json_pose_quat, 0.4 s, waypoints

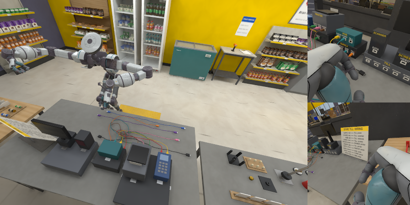R 563 -558 307, -21 73 -65, 96 27 0, 10, tips 24 36 133, 26 80 135, 9 54 92. L 732 334 166, 50 -42 -76, -70 -72 -7, 15, tips 24 -34 134, 26 -83 136, 9 -54 93. Base. Camera 1447 923 1013, -74 -8 -67, -19 98 9
{"right": {"position": [0.563, -0.558, 0.307], "rotation": [0.336, -0.548, -0.723, -0.253], "gripper": 0.010, "thumb": [0.024, 0.036, 0.133], "index": [0.026, 0.080, 0.135], "middle": [0.009, 0.054, 0.092]}, "left": {"position": [0.732, 0.334, 0.166], "rotation": [0.102, 0.864, -0.363, 0.333], "gripper": 0.015, "thumb": [0.024, -0.034, 0.134], "index": [0.026, -0.083, 0.136], "middle": [0.009, -0.054, 0.093]}, "base": [0.000, 0.000, 0.000]}

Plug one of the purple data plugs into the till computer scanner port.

{"right": {"position": [0.564, -0.558, 0.307], "rotation": [0.336, -0.548, -0.723, -0.252], "index": [0.026, 0.081, 0.135]}, "left": {"position": [0.706, 0.337, 0.159], "rotation": [0.197, 0.777, -0.510, 0.313], "gripper": 0.014, "thumb": [0.024, -0.033, 0.134], "middle": [0.009, -0.055, 0.093]}}
